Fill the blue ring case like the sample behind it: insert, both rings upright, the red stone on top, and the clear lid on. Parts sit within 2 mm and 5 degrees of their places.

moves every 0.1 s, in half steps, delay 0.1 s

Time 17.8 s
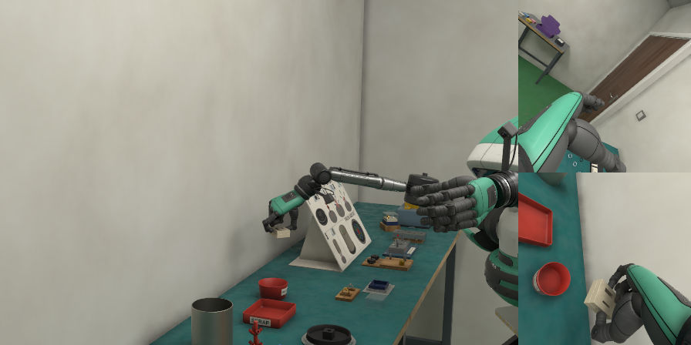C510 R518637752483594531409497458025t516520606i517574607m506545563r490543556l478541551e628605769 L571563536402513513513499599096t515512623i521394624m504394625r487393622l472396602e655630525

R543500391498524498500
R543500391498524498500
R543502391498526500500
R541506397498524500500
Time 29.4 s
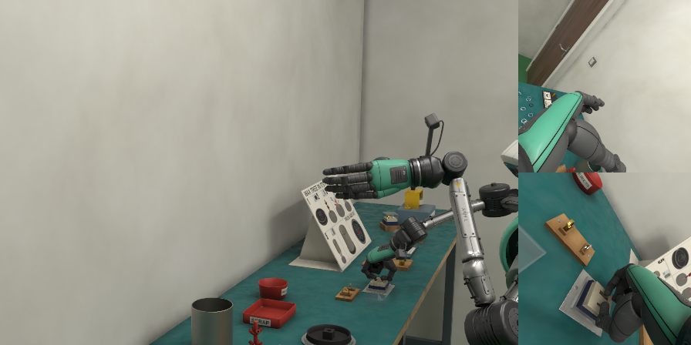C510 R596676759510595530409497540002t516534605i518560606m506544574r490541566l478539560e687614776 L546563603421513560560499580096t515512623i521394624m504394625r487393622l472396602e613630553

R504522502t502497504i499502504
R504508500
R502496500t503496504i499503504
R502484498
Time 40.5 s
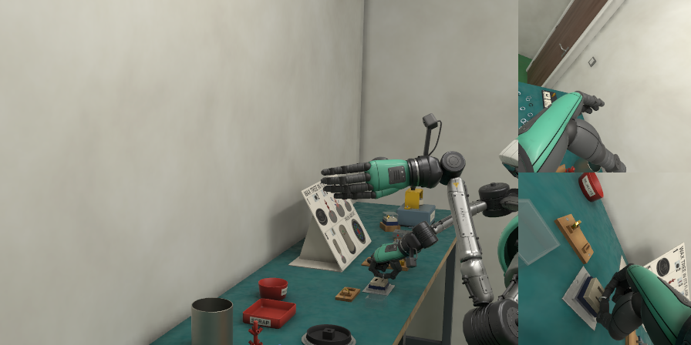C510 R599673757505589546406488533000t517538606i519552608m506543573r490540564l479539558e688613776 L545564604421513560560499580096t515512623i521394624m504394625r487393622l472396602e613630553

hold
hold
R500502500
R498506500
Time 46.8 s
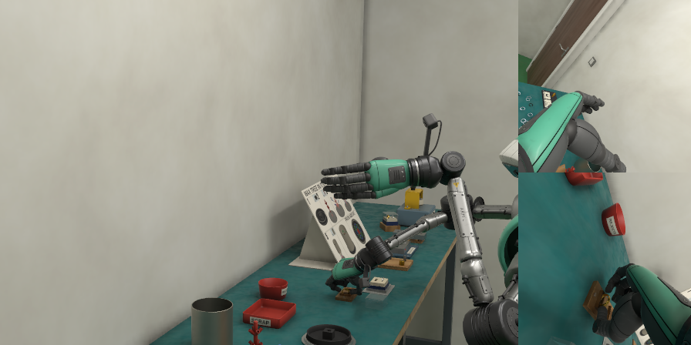C510 R568678736517584552407496537014t517527606i517568608m506543575r490540566l478539559e651617750 L545563604421513560560499580096t515512623i521394624m504394625r487393622l472396602e613630553

Ri500495500
Rt500498500i500499500
Rt500501499i500497498m500500498r500500498l501500499
Rm500500497r500500497l501500497
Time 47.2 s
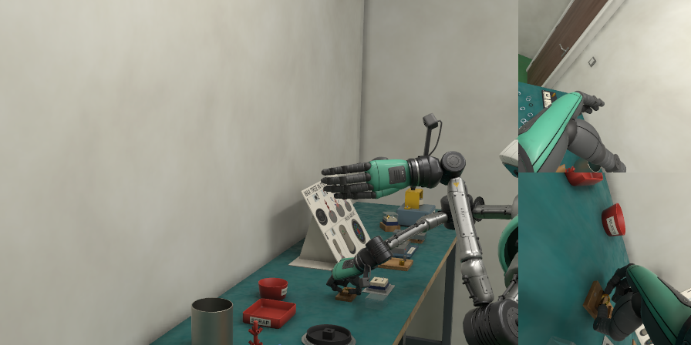C510 R568678736517584552407496537009t517529606i518564608m506543575r490540566l478539559e651617750 L545563604421513560560499580096t515512623i521394624m504394625r487393622l472396602e613630553

Ri500498499m500500497r500500497
Rm500500497r500500497l500500498
Rm500500497l500501498
Rr500501498
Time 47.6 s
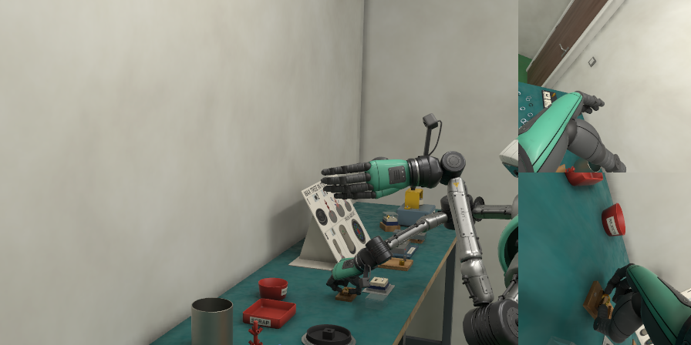C510 R568678736517584552407496537009t517529606i518564608m507543571r490540563l479539557e651617750 L545563604421513560560499580096t515512623i521394624m504394625r487393622l472396602e613630553

hold
hold
R500490500
R500476500
R500460500
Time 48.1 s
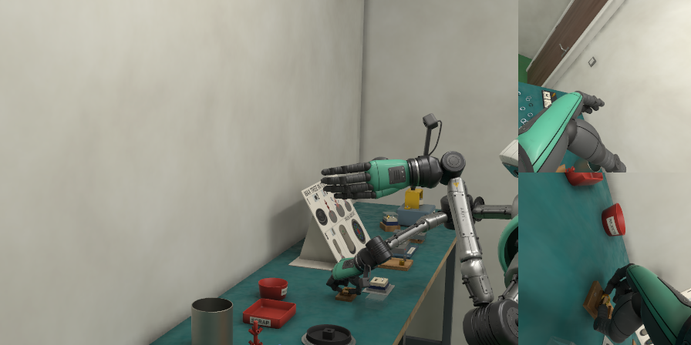C510 R568677736517584552407496537009t517529606i518564608m507543569r490541561l479541555e651617750 L545564604421513560560499580096t515512623i521394624m504394625r487393622l472396602e613630553

R502456500500498498500e504474506
R510466505498486498500e516474523
R515482511496474498500
R523494518494466498500
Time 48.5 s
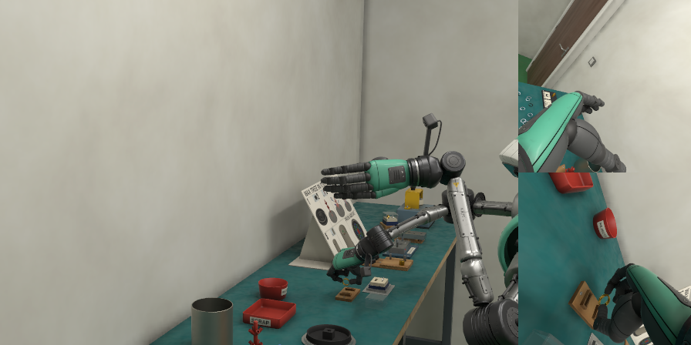C510 R568669737516584552406497533009t517529606i518564608m507543569r490541561l479541555e652612753 L545563604421513560560499580096t515512623i521394624m504394625r487393622l472396602e613630553

R523496520494462498500
R525498520494460498500
R525498518494460498500
R525498520494462498500
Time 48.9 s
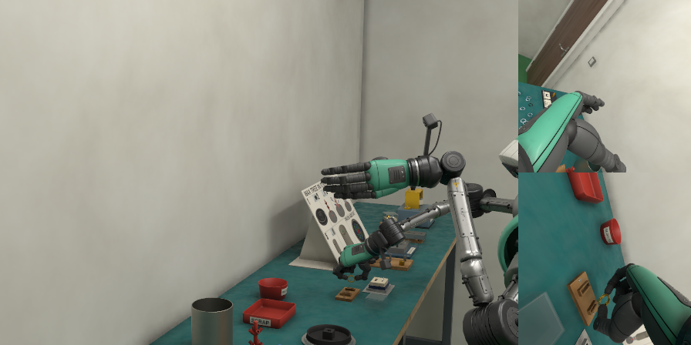C510 R572669740504586551400499508009t517530606i518564608m507543569r490541561l479541555e663611763 L545563604421513560560499580096t515512623i521394624m504394625r487393622l472396602e613630553

R523498520492462497500e562490538
R523498522492460497500
R525498522494460498500
R525500522494462498500
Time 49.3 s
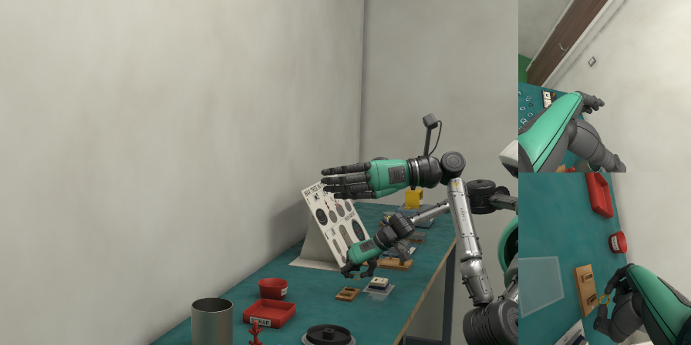C510 R576669744491588546402501480009t517530606i518564608m507543569r490541561l479541555e676610771 L545564604421513560560499580096t515512623i521394624m504394625r487393622l472396602e613630553

R525500522492462497500t500502499i501497499m500501499
R525500522492460497500i501496499m500501498r499501499l500500499
R523500522494460498500t500503499i501495499r499501498
R523498522494460498500i501495498m500500498l500500498
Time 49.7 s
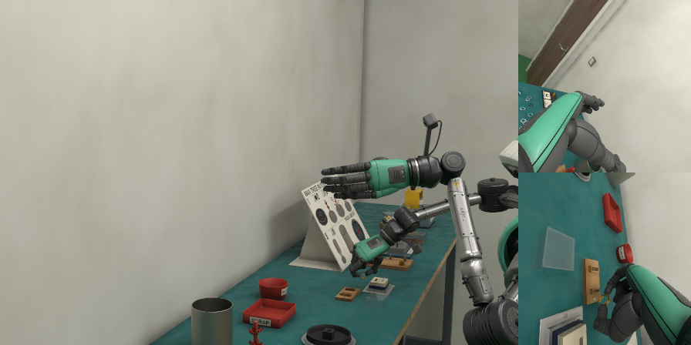C510 R581669748481590538412501453009t517530606i518564608m507544568r490541561l479541555e687609776 L545563604421513560560499580096t515512623i521394624m504394625r487393622l472396602e613630553

R523498522494460498500m500500498r500501498
R522498524494460498500t500504498
R522500524494460496500i500495498m500500499
R523500522494460496500
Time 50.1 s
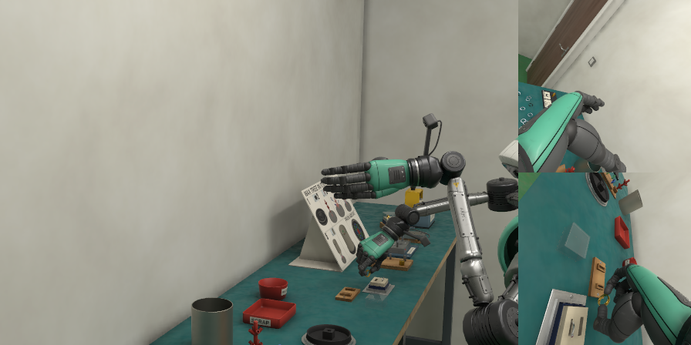C510 R585669752473592528428500430009t517529607i518563608m507544565r490542558l478541553e694610778 L545563604421513560560499580096t515512623i521394624m504394625r487393622l472396602e613630553

R523500520494460498500
R521500519494462498500e502510500
R519502519494464498500e496506498
R513506513496474498500t500503498i501496498r500500499l500501499
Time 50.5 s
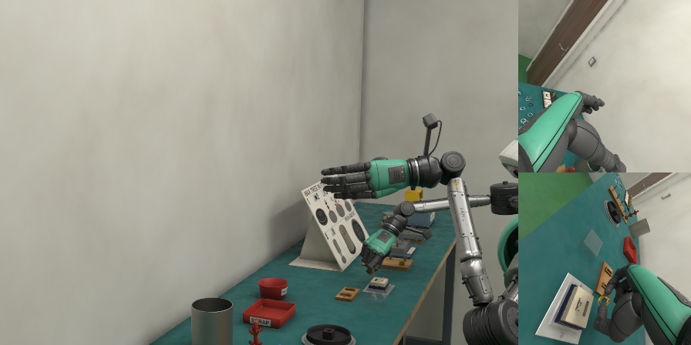C510 R590669756469594515450497413009t517530607i518563608m507544565r490542558l478541553e697613778 L545563604421513560560499580096t515512623i521394624m504394625r487393622l472396602e613630553

R508512507498484500500t500502499i501497499m500500501r500499500l501500500
R504512502498492498500r500499501l501500501
Rm500500502
Rr500500502l500500502
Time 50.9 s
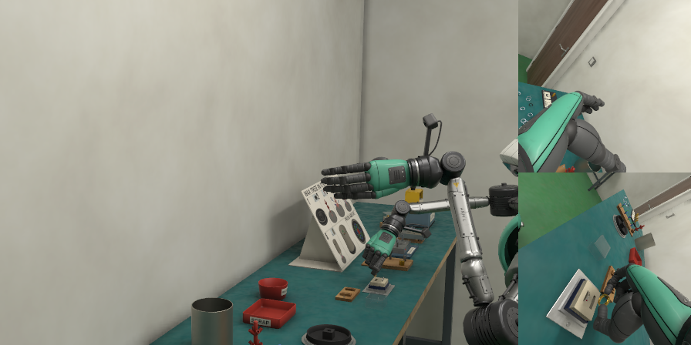C510 R592670758468594508462495407009t517530607i518564608m507544566r490542558l479541553e696614778 L545564604421513560560499580096t515512623i521394624m504394625r487393622l472396602e613630553

hold
hold
R504506500502498502500
R508514503
